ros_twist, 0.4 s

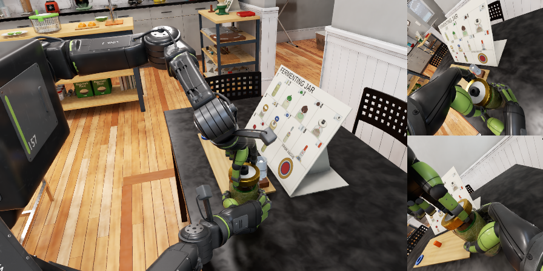R 520 19 91, 17 95 -27, 98 -17 0, 69, tips 15 6 124, 21 89 126, 4 90 126, -13 91 122, -28 87 109. L 519 20 161, 0 0 -100, -58 -82 0, 69, tips 15 -6 125, 23 -90 126, 6 -89 125, -10 -40 61, -21 -39 55. Base. Camera 390 -559 610, 6 87 -50, 99 -10 -7

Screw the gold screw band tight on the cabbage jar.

right_twist: {linear: {x: 0.000, y: 0.001, z: 0.000}, angular: {x: 0.00, y: 0.00, z: 0.00}}
right_gripper: {position: 0.055}
right_thumb: {thumb_x: 0.000, thumb_y: 0.000, thumb_z: 0.000}
right_index: {index_x: 0.000, index_y: 0.000, index_z: 0.000}
right_middle: {middle_x: 0.000, middle_y: 0.000, middle_z: 0.000}
right_ring: {ring_x: 0.000, ring_y: 0.000, ring_z: 0.000}
right_little: {little_x: 0.000, little_y: 0.000, little_z: 0.000}
left_twist: {linear: {x: 0.001, y: 0.002, z: -0.001}, angular: {x: 0.01, y: 0.00, z: -1.93}}
left_gripper: {position: 0.054}
left_thumb: {thumb_x: 0.000, thumb_y: 0.000, thumb_z: 0.000}
left_index: {index_x: 0.000, index_y: 0.000, index_z: 0.000}
left_middle: {middle_x: 0.000, middle_y: 0.000, middle_z: 0.000}
left_ring: {ring_x: 0.000, ring_y: -0.002, ring_z: -0.010}
left_little: {little_x: -0.001, little_y: -0.003, little_z: -0.005}
cmd_vel: {linear: {x: 0.000, y: 0.000}, angular: {z: 0.000}}
